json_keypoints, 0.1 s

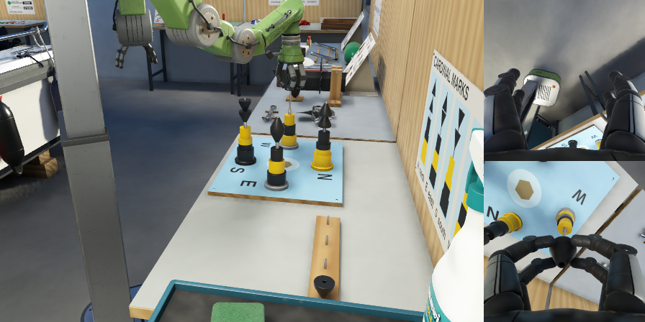R 565 81 223, 1 -3 -100, 0 100 -3, 20, tips 19 -19 130, 18 16 130, -18 15 130, -18 -18 131. L 146 623 256, 0 0 -100, 97 23 0, 126, tips 18 74 147, 18 -74 147, -18 -74 147, -18 74 147. Base. Camera -147 -1217 598, 35 85 -40, 92 -38 -1
{"right": {"points": [563.7, 84.0, 343.2, 565.1, 60.8, 223.8, 565.0, 100.4, 222.7], "thumb": [18.6, -19.5, 129.6], "index": [18.4, 16.2, 130.4], "middle": [-18.4, 15.3, 130.0], "ring": [-18.4, -18.1, 131.3]}, "left": {"points": [145.9, 622.9, 376.5, 217.2, 639.8, 256.6, 75.0, 606.1, 256.4], "thumb": [18.4, 74.0, 146.6], "index": [18.4, -74.1, 146.5], "middle": [-18.4, -74.1, 146.5], "ring": [-18.4, 74.1, 146.5]}, "base": [0.0, 0.0, 0.000]}

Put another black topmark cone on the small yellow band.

{"right": {"points": [563.5, 84.2, 320.3, 565.0, 68.9, 200.7, 565.0, 93.1, 200.0], "thumb": [18.1, -7.8, 122.4], "index": [18.4, -3.8, 118.4], "middle": [-18.4, -1.7, 120.0], "ring": [-18.4, 5.8, 114.3]}, "left": {"points": [146.1, 622.5, 376.6, 217.3, 639.5, 256.7, 75.1, 605.9, 256.5]}, "base": [-0.1, -0.1, 0.000]}
